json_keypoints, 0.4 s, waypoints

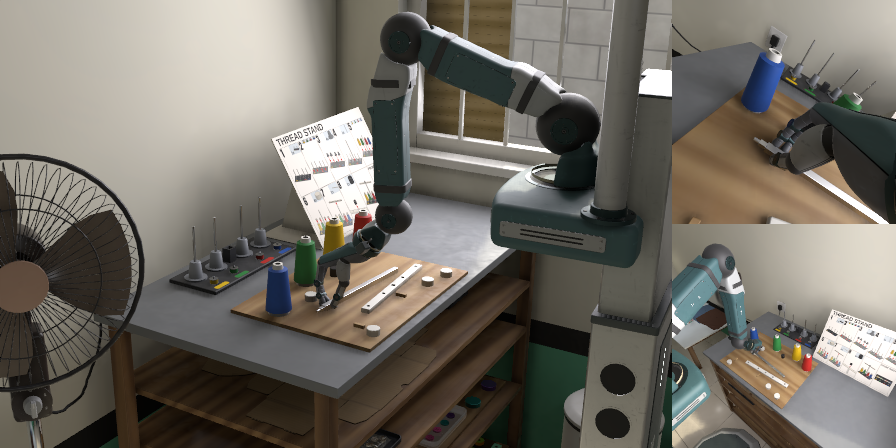R 509 83 25, 5 22 -97, 99 -16 1, 9, tips 15 36 125, 24 59 126, 7 60 125. Base. Camera -328 1674 846, 43 -84 -34, -89 -46 0
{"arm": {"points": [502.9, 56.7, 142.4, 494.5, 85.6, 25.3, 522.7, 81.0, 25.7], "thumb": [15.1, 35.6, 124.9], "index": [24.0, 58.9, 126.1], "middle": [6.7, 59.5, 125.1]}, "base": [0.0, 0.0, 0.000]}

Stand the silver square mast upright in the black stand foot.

{"arm": {"points": [501.5, 56.6, 151.4, 496.4, 84.7, 34.4, 516.1, 81.4, 34.5], "thumb": [15.9, 42.4, 123.2], "index": [22.9, 53.6, 124.8], "middle": [6.4, 58.0, 125.0]}, "base": [0.1, 0.0, 0.000]}
